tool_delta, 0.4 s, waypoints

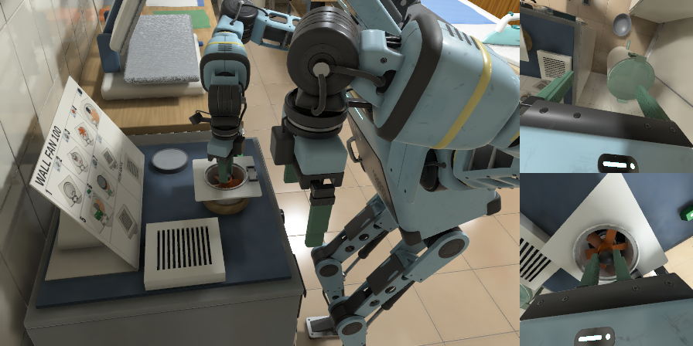R -56 683 846, 0 100 0, 30 0 96, 25. L 71 380 414, 0 100 0, 17 0 -99, 110. Base. Camera 1630, 3 62 78, 100 -4 0

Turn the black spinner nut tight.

R501500500500500599511 L500500501 B500500500
